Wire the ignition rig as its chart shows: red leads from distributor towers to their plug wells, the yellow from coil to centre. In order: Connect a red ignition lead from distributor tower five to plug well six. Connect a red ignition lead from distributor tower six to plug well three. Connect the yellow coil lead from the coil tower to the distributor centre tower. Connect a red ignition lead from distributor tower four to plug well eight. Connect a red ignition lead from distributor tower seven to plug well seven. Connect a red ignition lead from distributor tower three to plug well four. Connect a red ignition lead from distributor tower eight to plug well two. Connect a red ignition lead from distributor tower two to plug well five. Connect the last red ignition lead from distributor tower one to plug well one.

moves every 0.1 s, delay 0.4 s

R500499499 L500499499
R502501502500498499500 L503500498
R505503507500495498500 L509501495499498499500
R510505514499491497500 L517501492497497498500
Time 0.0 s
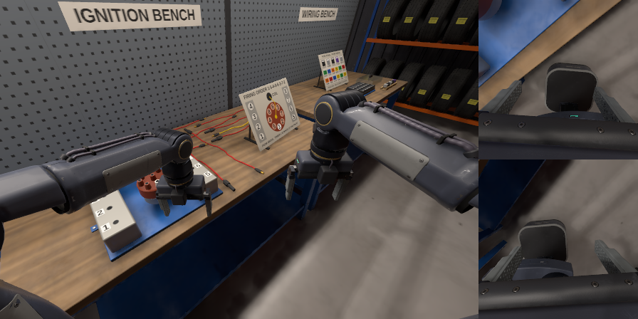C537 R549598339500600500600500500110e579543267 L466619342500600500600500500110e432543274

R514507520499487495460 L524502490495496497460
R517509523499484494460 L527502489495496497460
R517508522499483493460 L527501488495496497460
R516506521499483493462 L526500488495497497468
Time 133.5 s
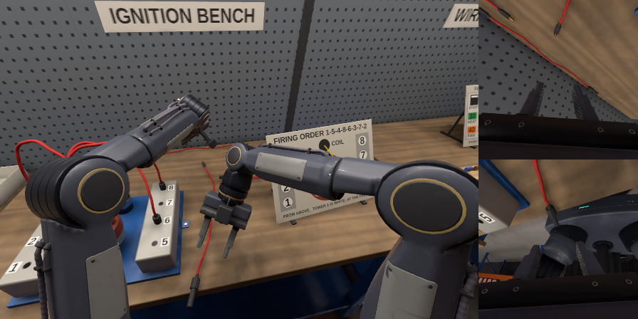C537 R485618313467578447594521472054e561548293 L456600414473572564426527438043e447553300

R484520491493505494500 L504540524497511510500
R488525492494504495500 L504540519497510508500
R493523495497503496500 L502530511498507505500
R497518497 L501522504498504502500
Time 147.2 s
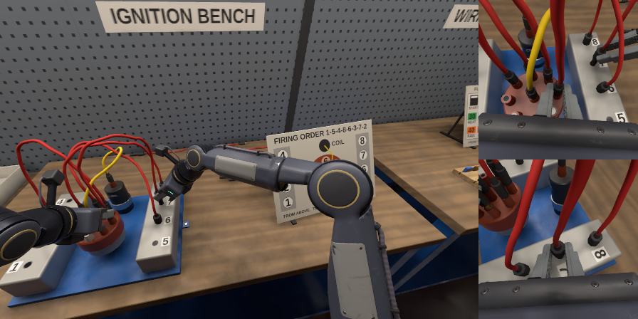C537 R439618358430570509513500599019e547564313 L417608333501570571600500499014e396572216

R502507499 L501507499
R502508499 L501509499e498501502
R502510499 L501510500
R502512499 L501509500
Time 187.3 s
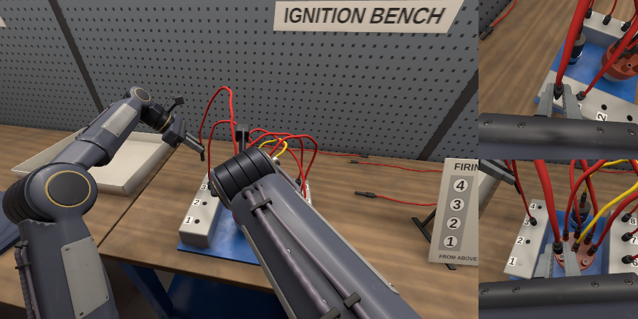C537 R501588342494570571600499509014e537543228 L472597391569572511515500401013e427563307

R501508503 L506507499
R501502500
hold
L500499499
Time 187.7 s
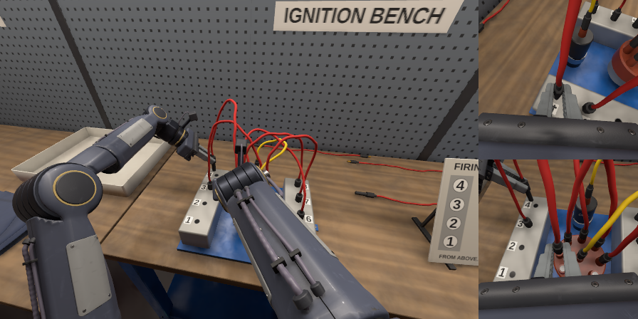C537 R500601350494570571600500508014e530542236 L479610392570571511515500401013e428565308

hold
hold
hold
hold
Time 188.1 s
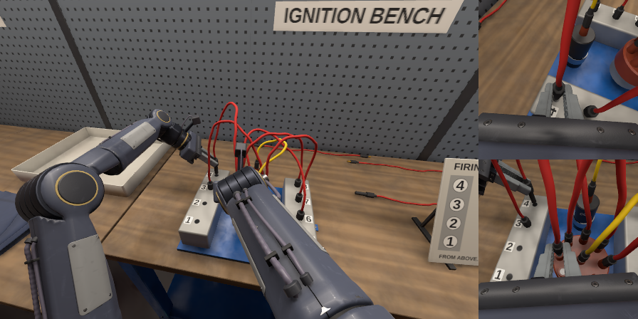C537 R500603351494570571600500508014e529543237 L481612393570571511515500401016e428565309

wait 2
R501500499 L501500499
R501502499 L501501499
R500503499 L500503499
R500504500500500501500 L500503499
R501504500 L500503499
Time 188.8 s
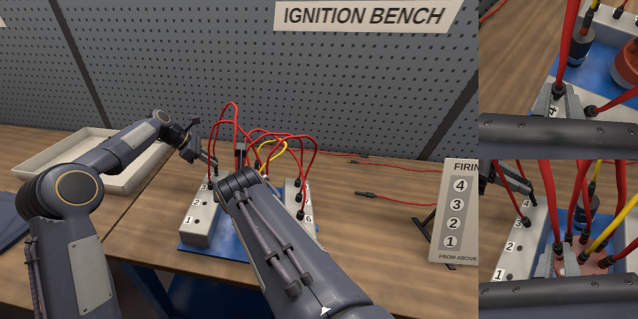C537 R500603351494570571600500508014e529543237 L481612393570571511515500401019e428565309

R501503499 L501504499
R500503498 L501505499
R500503498 L500505498
R501503499 L500504498
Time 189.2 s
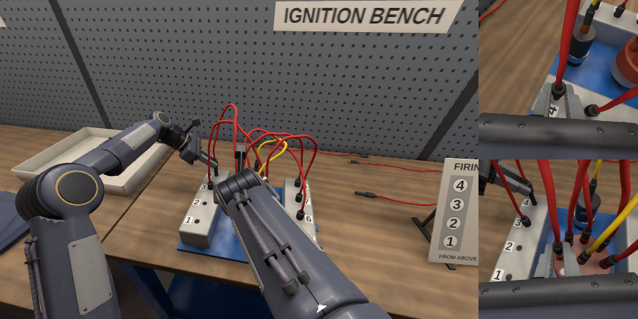C537 R500605351494570571600501508014e528543238 L481613393570571511515500401019e428565309

R501503499 L501504499
R501504499 L501505499500500501500
R501505499 L500505499
R501504499500500500500 L500504499
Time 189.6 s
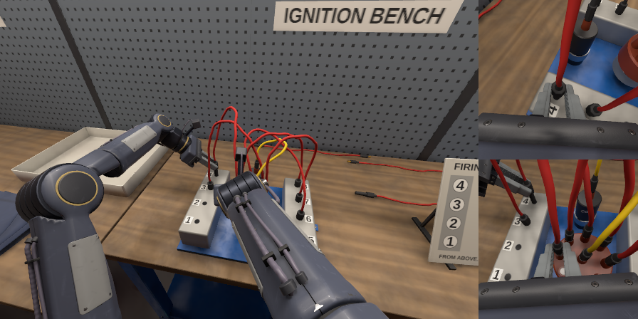C537 R500606351494570571600501508014e528543238 L481616393570571511515500401019e427565309

R501505499 L500505499
R500505500 L500505499
R501505500 L501506499
R501505500 L501507499
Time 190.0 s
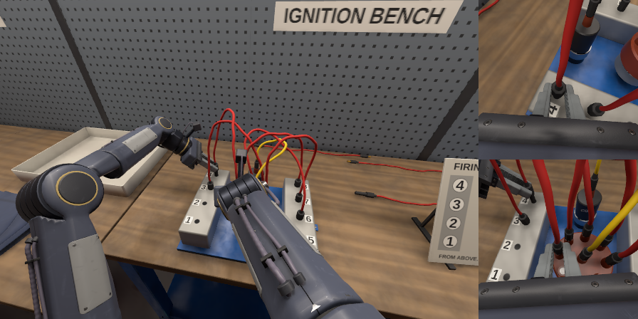C537 R500607351493570571600501508014e528543238 L481618393570571511515500401019e427566310

R501506500 L500508499
R501507500 L500507499
R500508500 L500508499
R500509500 L500510499
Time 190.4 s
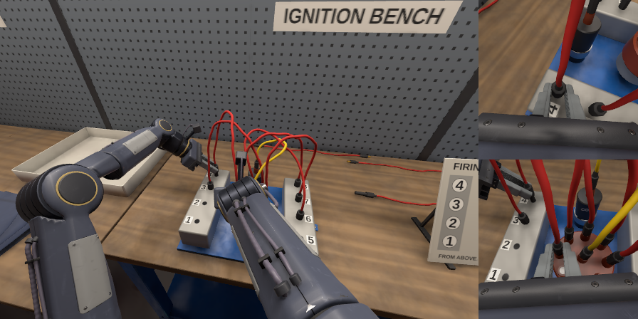C537 R500608351494569572600501508014e527543238 L481620393570571511515501401019e426566310

R501509500 L501512499
R501508500 L501513499
L501515499
R500509500 L501515499
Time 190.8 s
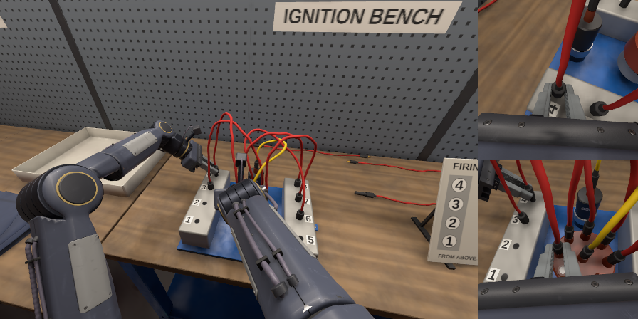C536 R500610351494569572600501508014e526543239 L480621393570570512515501401019e426567311

L500513499
L500513499
L500514499
L500514499
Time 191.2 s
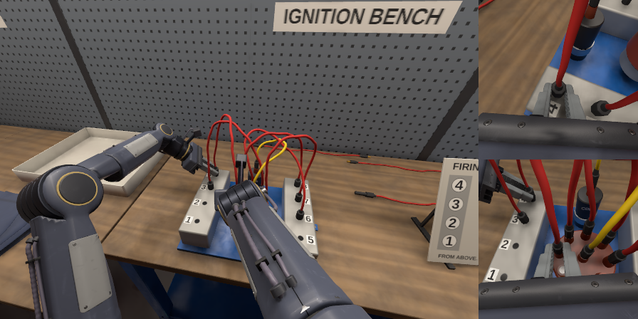C536 R500610352494568573600501508014e526543239 L480623393570571512516501401019e426567311

L500513499
R501508500
R501507500 L500509499
R501505500 L500506499
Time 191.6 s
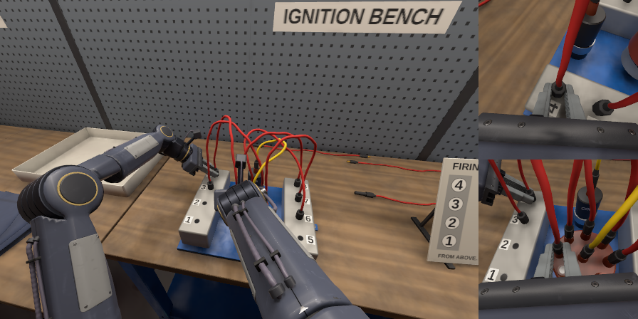C536 R500610352494568573600501508014e525544239 L480624393570570512516501401019e425568311

R501503500 L500504499
R501502500 L500502499
R500500500 L500499499
R500499500 L500498499
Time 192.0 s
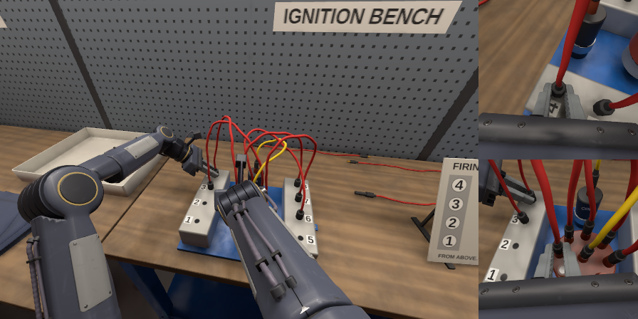C536 R500610351494568573600501508014e526543239 L480625393570570512516501401019e425568311

hold
R501498499
hold
hold
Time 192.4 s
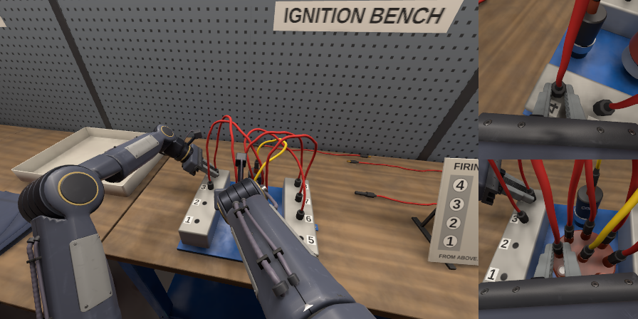C537 R500609351494570571600500508014e526543238 L481624393570571511515500401019e426567311

R500498499501500500510 L500498499500500500510
R500498499501500500509 L500498499500500500509
hold
R501499499500500500500
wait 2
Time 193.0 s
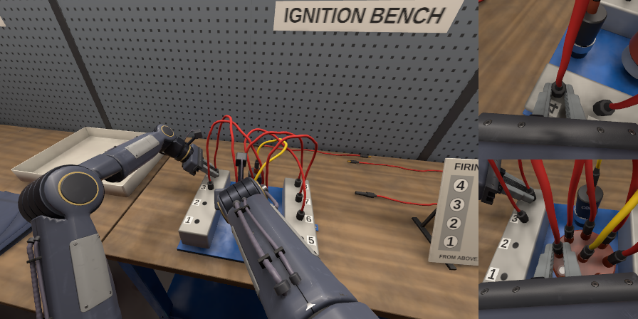C537 R500610351494570571600501508014e527543238 L481625392569571511515500401019e426567310

R501498498 L500498499
R501493494 L496493498
R501485489 L491486497
R502477482 L485477496
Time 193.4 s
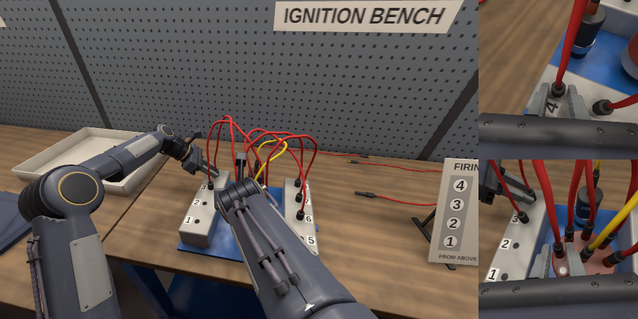C537 R500609351494570571600501508023e527543238 L481624393570571511515500401028e426567311

R503471478 L481470496
R503467475 L479466496
R503466475 L479467495
R504468475500501501500 L480468495
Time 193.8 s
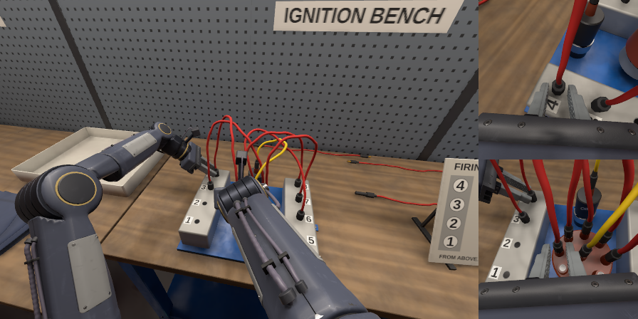C537 R501605348494570571600501508023e530543233 L478620392570571511515500401028e425566309

R507472472500502503500 L481472496
R516481468500505507500 L486479498
R526493466499508511524 L492487498
R536508466498511512500 L497493499
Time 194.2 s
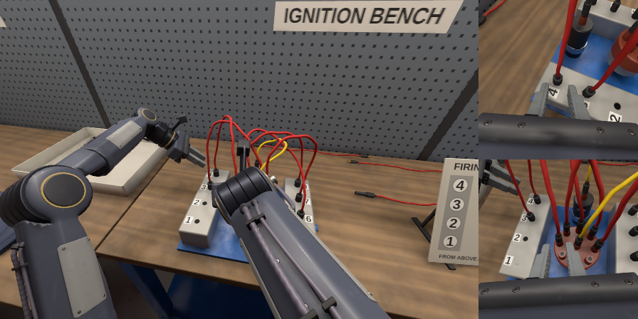C537 R501593340493570571600501509023e536544226 L470609391569571511515500401028e424564306

R543518468496514513500
R546523473495514512500 L499499500
R549525477495515511500 L499499500
R552525483494515511500
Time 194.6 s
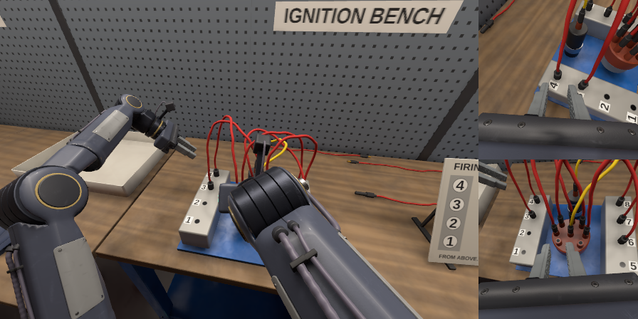C537 R507585328491569571599510502023e546547215 L464600390569571511515500401028e423564306

R554523489493515511500 L500499499
R555520496492515511500 L499499500
R555517503492516510500
R554514510492516510500
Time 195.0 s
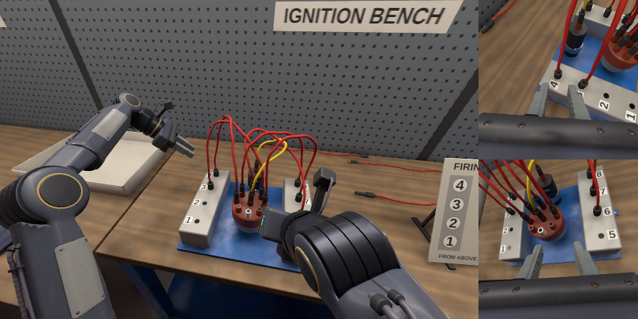C537 R525594317492572569595527483047e553554201 L463599390569571511515500401028e423564306

R554511516492516510500 L499499500
R554509521491516509500
R552507526491516509500
R549506529491515508500 L500499499
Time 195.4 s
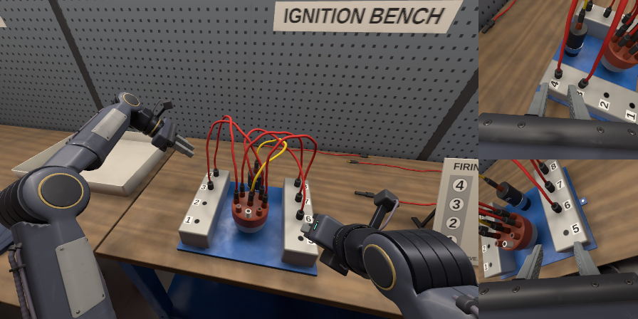C537 R550603316494579561582539458047e555553203 L462599391569571511515500401028e423565307

R548506531491515508500 L499499499
R545507533491515508500
R542507535491516508500 L499499500
R539508537490516507500
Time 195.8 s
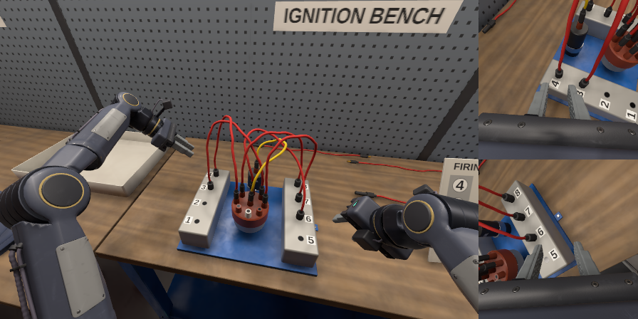C537 R568606324495585553567542439047e559546216 L462599391569571511515500401028e423565307

R537509539490516507500
R535511539490515506500 L499499499
R534512541490516506500
R532513543490516505500 L498499499
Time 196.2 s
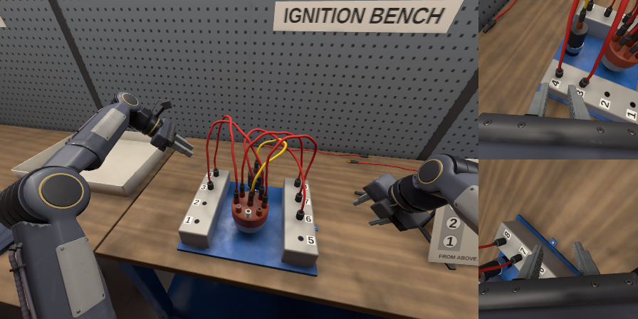C537 R587609338494591542547539421047e572540239 L461599391569571511515500401028e423565307

R530513543490516504500
R528514544490516503500 L498498500
R527515544490516502500
R523516540490515500500 L498499500
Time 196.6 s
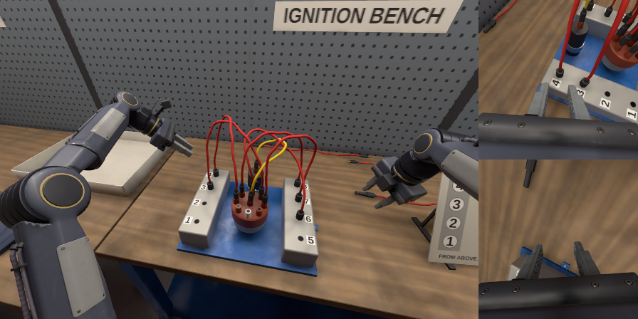C537 R602614355493596528523529407047e590547262 L461599391569571511515500401028e422565307

R521518536491514499500
R516524529492513497500 L497499499
R513529522493512495500 L497499499
R507525512495508496500
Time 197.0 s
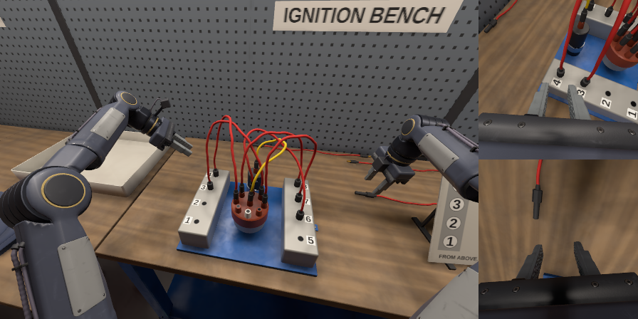C537 R614620373493599515500515401047e599561288 L460598391569571511515500401028e422565307

R503519505497504497500 L498499500
R501509500
R500503499
hold
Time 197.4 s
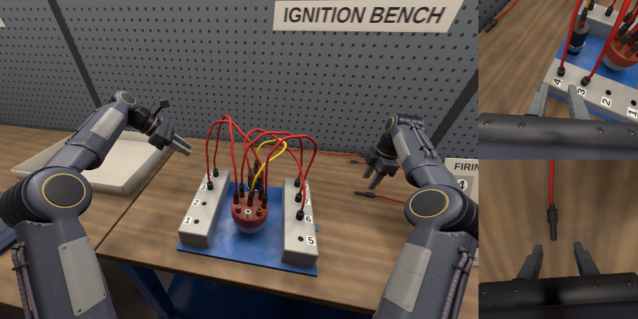C537 R621630386497600502481502402047e597579310 L459598391569571511515500401028e422566307

hold
hold
hold
R499499498
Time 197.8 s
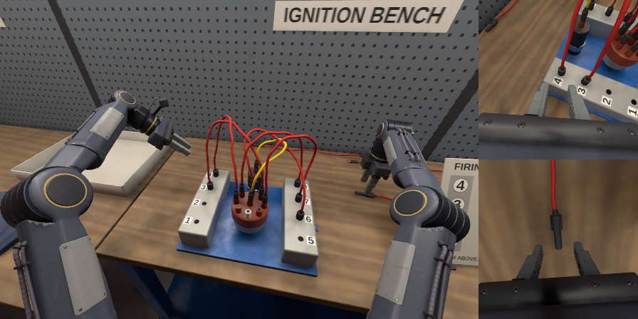C537 R622635387500600500477500403047e596583314 L459598392569571511515500401028e422566307

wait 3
R499504499500501500494
R499510499
R499516499
R500519499
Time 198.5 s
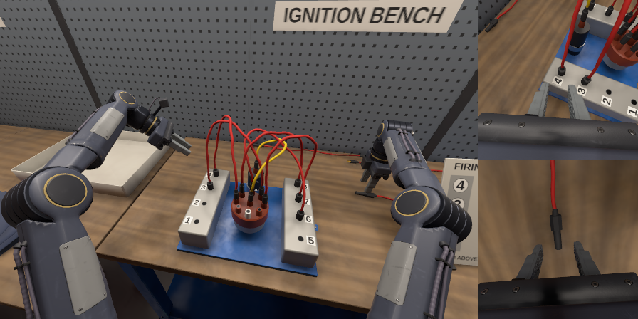C537 R622635387500600500478500403047e596583313 L459598392569571511515500401028e422566307

R500520499
R500518499
R499512499e505505499
R499507499
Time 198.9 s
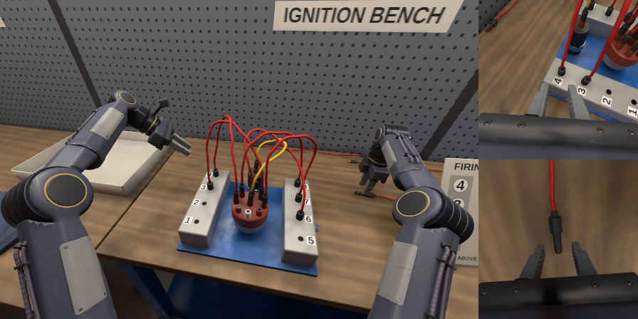C537 R622641387500600500477500403041e597583313 L459598392569571511515500401028e422566307

hold
hold
hold
R500499499501500500460
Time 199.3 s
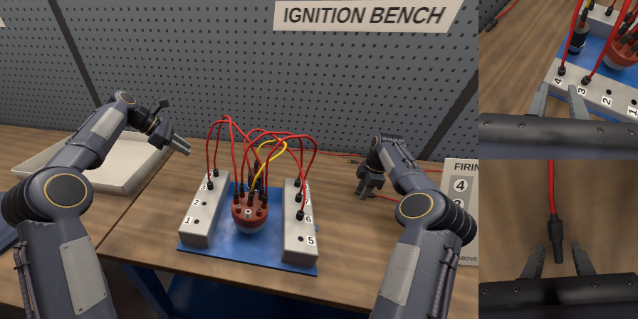C537 R622647387500600500477500403041e598585313 L459598392569571511515500401028e422566307

hold
hold
hold
hold
hold
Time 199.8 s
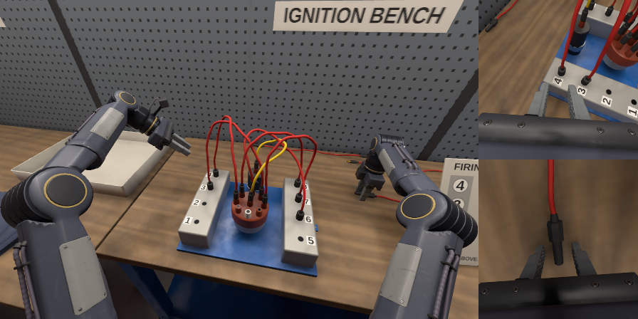C537 R622648387500600500477500403041e599585312 L459598392569571511515500401028e422566307

hold
hold
hold
hold
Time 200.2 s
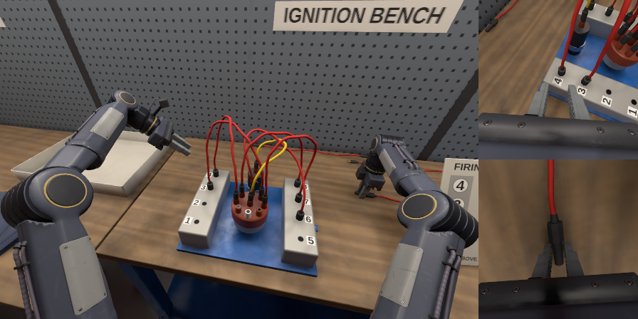C537 R622648387500600500477500403014e599585312 L459598392569571511515500401028e422566307

R499492499
R499484499500499499500
R498474500502496498500 L499500498
R496467500504493496500 L498501498
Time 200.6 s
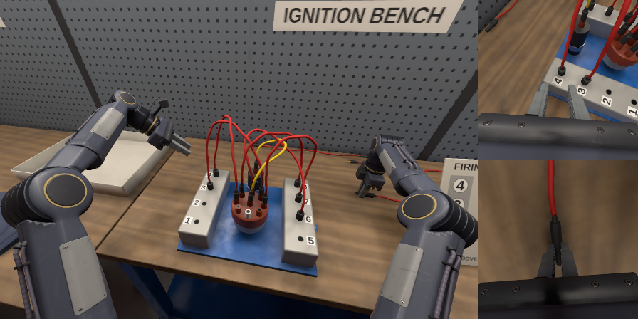C537 R622648387500600500477500403008e599585312 L459598392569571511515500401028e422566307

R491460502506490493500 L496502499
R486458503508487491500 L495502499
R481455503508486491500 L495503499
R478450503508486491500 L495503499
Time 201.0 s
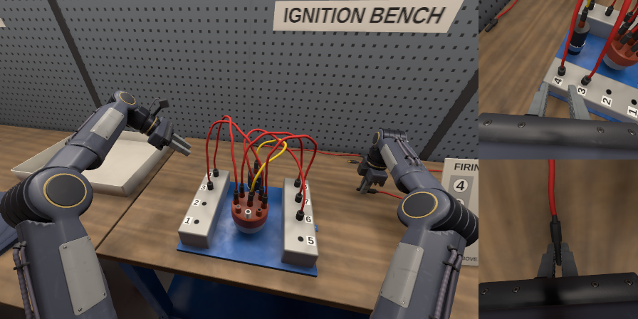C537 R622641388502600502480502402008e598583312 L459599392569571511515500401028e422566307

R475448502507486492500 L495503499
R473448502506487493500 L496503499
R473449500505487493500 L497502498
R473448499505485493500e488487491 L497502499
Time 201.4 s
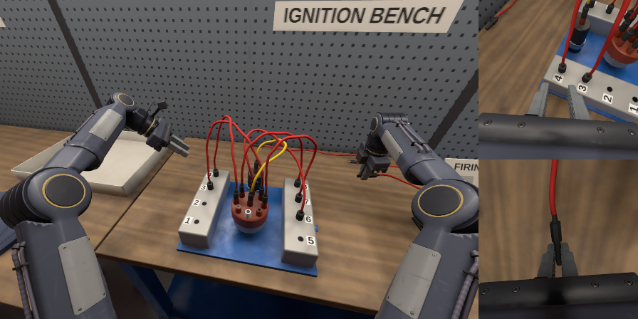C537 R615623389512598514500514401008e594570305 L457600392569571511515500401028e421566307

R473447496504484492500e489488491 L496502499
R474447494503484492500 L496502499
R475446491503484492500 L496502499
R477448489503484492500 L496503499
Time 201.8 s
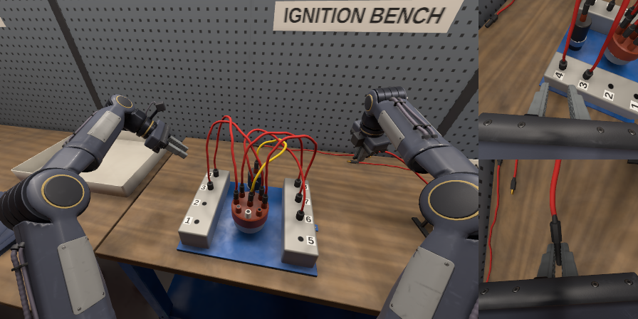C537 R605602390519595526521522405008e588561298 L456601392569571511515500401028e421567307

R478448486502483491500 L496503499
R479450484501483491500 L496502499
R481451483501483491500 L496502499
R484455482501483491500 L496502498
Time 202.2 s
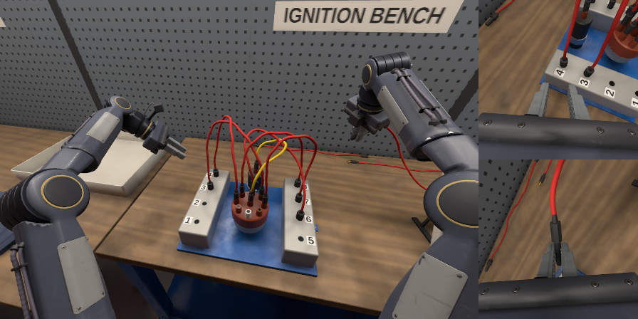C537 R594580387522591535545522413008e583555294 L454602392569571511515500401028e420567307

R485459482500482490500 L495502498
R487465482500483490500 L495502499
R489471483499483490500 L494503499
R492476484498483490500 L494504499
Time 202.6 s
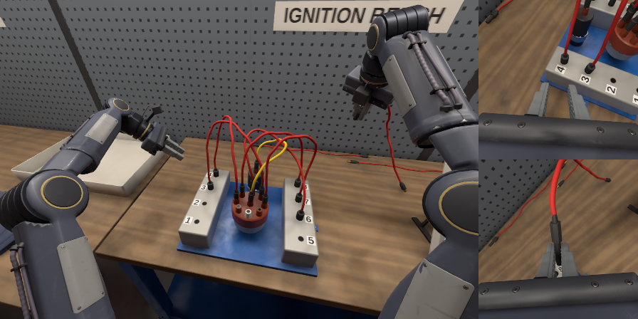C537 R585557380524587543570516430008e576550291 L452604392569571511515500401028e419568308

R493483485498483490500 L493504499
R494491486497483490500 L493505499
R495500484496483490500 L492505499
R497508480495484491500 L492505499
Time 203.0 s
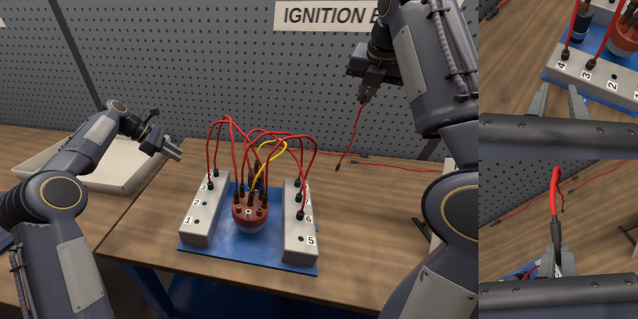C537 R580545374524584548585505447008e573549289 L450605392569571511515500401028e419569308

R498517471494485491500 L493505499
R497524463493485492500 L494505498
R496529456493488494500 L495504498
R495531453493490496500 L496504499
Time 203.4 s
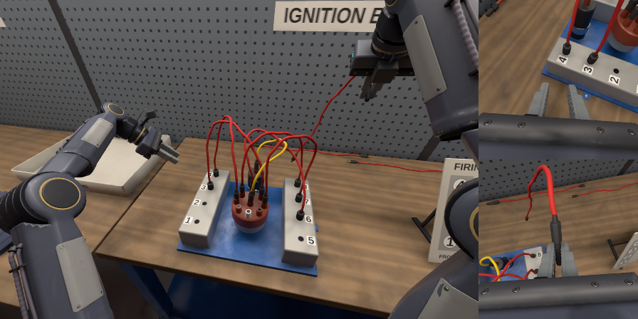C537 R578543368525583549595490469008e574546283 L447607392570571511515500401028e417570308

R494533450493492497500 L497503500
R493533452492494499500 L497502500
R491536454492496500500 L498501499
R489536458493497500500 L499501499
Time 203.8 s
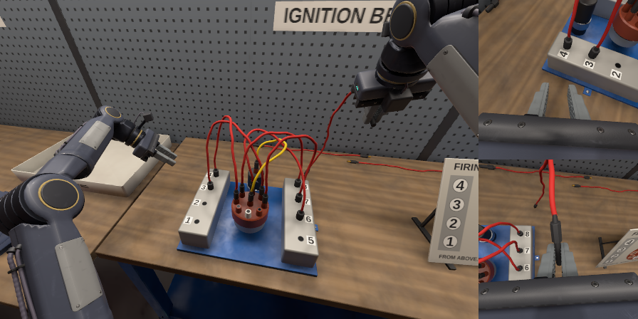C537 R577554353525585546597478490008e581543264 L444610392570571511515500401028e416571308

R490530467495498500500
R493521477496499501500 L500500499
R497511488 L500500499
hold
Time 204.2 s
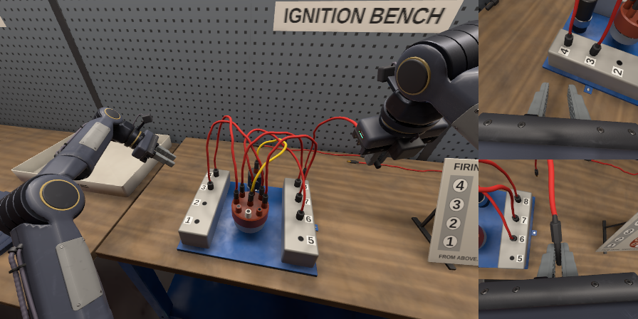C537 R573568334523589539597475500008e583543243 L443611392570571511515500401028e415572309

L500499499
R500499499
hold
B499498501
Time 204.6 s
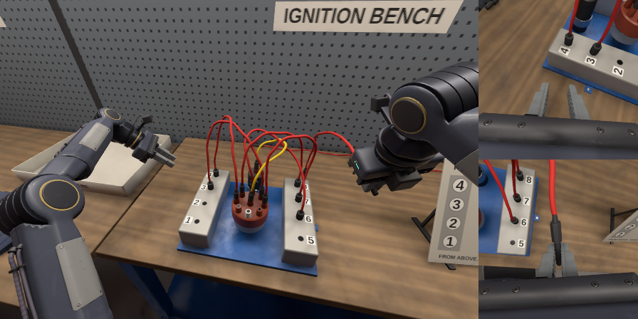C537 R571576326522591536597476503008e583545234 L443611392569571511515500401028e415572309

B497491505
B493481512
R503500498500500500500 B489470519
B485460525
B483452530
B480444536
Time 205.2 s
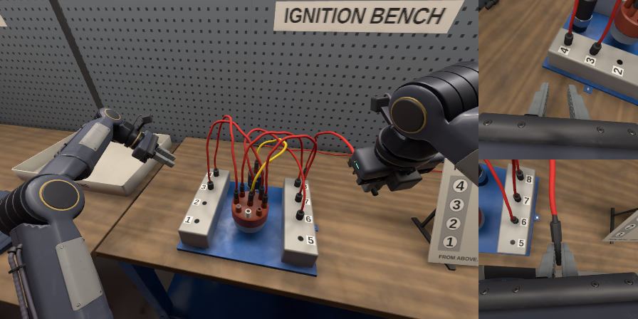C537 R571576326522591536597475503008e585545234 L443611392570571511515500401028e417571307

B479439539
B478437539
B477435540
B477435541
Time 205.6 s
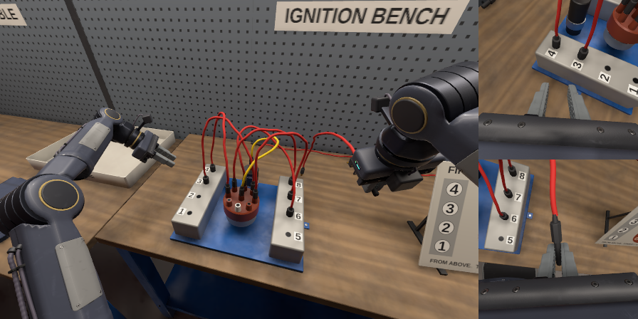C537 R571576326522591535597475503008e583545234 L443611392570571511515500401028e416571308

B479439539
B481445534
B482450531
B485459525
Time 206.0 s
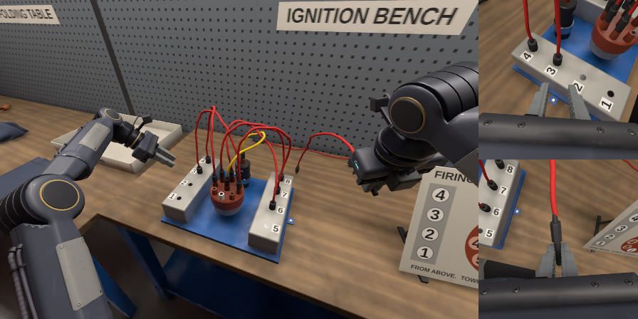C537 R571576326522591535597475503008e583544234 L443611392570571511515500401028e416572309

B489469520
B493480513
B496491506
hold
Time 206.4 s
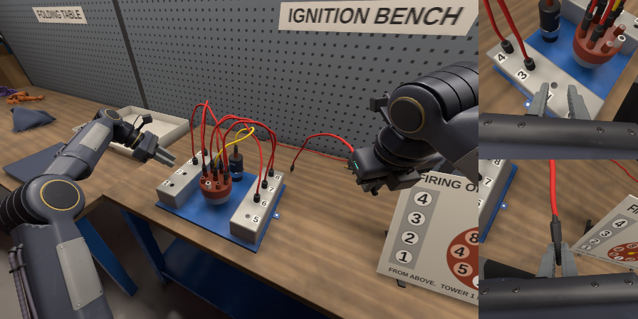C537 R571576326522591535597475503008e582544235 L443611392569571511515500401028e415572309

hold
hold
hold
hold
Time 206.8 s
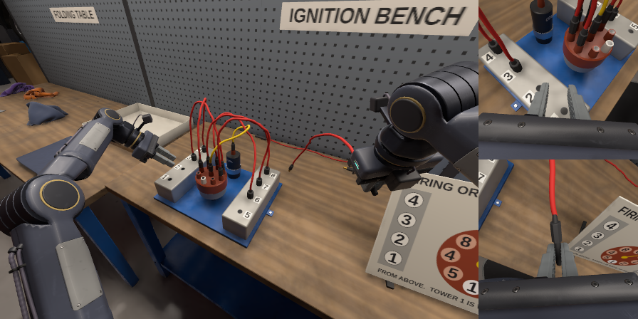C537 R571576326522591535597476503008e582544235 L443611392569571511515500401028e415572309

hold
hold
hold
hold
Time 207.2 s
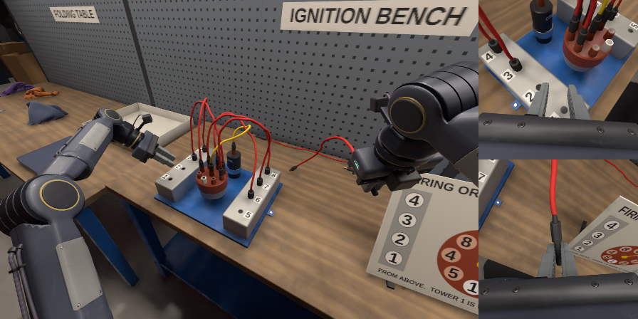C537 R571576326522591535597475503008e583545234 L443611392569571511515500401028e415572309

hold
hold
R497507495499500500500
R493516490498500501500 L499500499
